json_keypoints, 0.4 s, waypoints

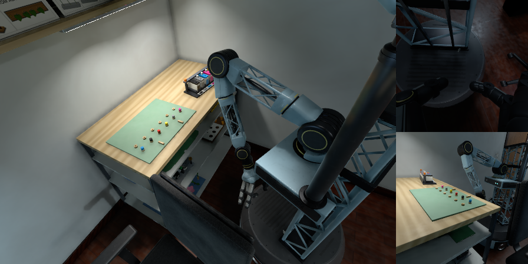R 177 129 510, -56 2 -83, 3 100 0, 44, tips 0 -42 168, 30 125 157, 0 26 160, -30 125 157. Base. Camera -128 684 1606, 60 -38 -70, -61 -79 -9
{"arm": {"points": [244.3, 126.7, 608.9, 175.8, 96.8, 509.7, 177.4, 160.9, 510.0], "thumb": [0.0, -41.9, 167.9], "index": [30.3, 124.6, 157.1], "middle": [0.0, 25.5, 160.3], "ring": [-30.3, 124.9, 156.8]}, "base": [0.0, 0.0, 0.000]}

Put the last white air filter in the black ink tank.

{"arm": {"points": [167.3, 109.1, 513.6, 95.5, 90.2, 416.0, 99.9, 140.2, 416.0], "thumb": [0.0, -26.9, 157.5], "index": [30.3, 124.9, 156.8], "middle": [0.0, 25.2, 160.4], "ring": [-30.3, 125.4, 156.4]}, "base": [-0.2, 0.0, 0.000]}
